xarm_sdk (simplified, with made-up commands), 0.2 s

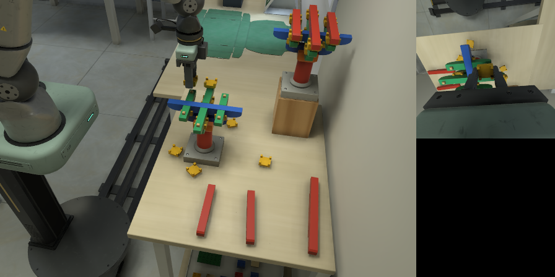R 459 164 986, 0 0 -100, -1 100 0, 33. Base. Camera 658 -592 1524, -14 70 -70, 98 20 1
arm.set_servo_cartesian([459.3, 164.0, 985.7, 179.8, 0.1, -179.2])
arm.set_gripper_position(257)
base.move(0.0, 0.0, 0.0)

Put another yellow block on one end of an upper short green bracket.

arm.set_servo_cartesian([459.6, 163.8, 982.0, 179.9, 0.1, -179.2])
arm.set_gripper_position(6)
base.move(0.0, 0.1, 0.0)
